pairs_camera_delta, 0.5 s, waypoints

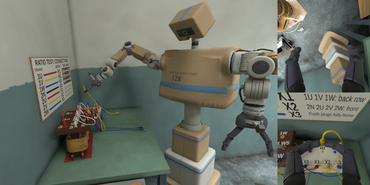R -414 -4 1165, -75 66 4, -14 -23 96, 7, tips 0 -16 130, 0 7 131. L 400 213 563, 3 97 24, -96 -4 28, 126, tips 0 75 146, 0 -74 147. Base. Camera 531, -3 -97 -23

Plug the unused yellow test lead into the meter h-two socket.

R: position x=-8 y=+65 z=+14 rotation rx=-0.1 ry=+0.0 rz=+0.2 grip=-7 thumb thumb_x=+0 thumb_y=+10 thumb_z=-6 index index_x=+0 index_y=-14 index_z=-8 | L: position x=+0 y=+0 z=+0 | base forward=+0 left=+0 turn_left=+0.1
